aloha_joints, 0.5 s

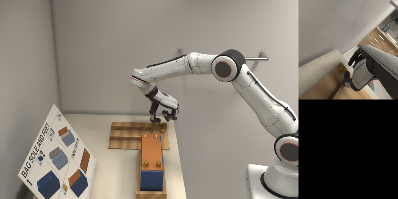R joints 25 45 72 -63 104 101, 555 -371 28, 0 -1 -100, -87 -50 0, 13, tips 25 42 155, 25 91 156, 9 62 105, -14 57 94, -30 55 84. Torso joints 435. Base. Camera 431 1058 862, 12 -89 -45, -99 -16 4
[0.442, 0.788, 1.258, -1.097, 1.819, 1.758, 0.10, 0.025, 0.042, 0.155, 0.025, 0.091, 0.156, 0.009, 0.062, 0.105, -0.014, 0.057, 0.094, -0.030, 0.055, 0.084, 0.435, 0.000, 0.000, 0.000]

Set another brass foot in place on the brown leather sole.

[0.451, 0.852, 1.203, -1.094, 1.804, 1.763, 0.09, 0.025, 0.042, 0.155, 0.025, 0.091, 0.156, 0.009, 0.062, 0.105, -0.014, 0.057, 0.094, -0.030, 0.055, 0.084, 0.435, 0.000, 0.000, 0.000]
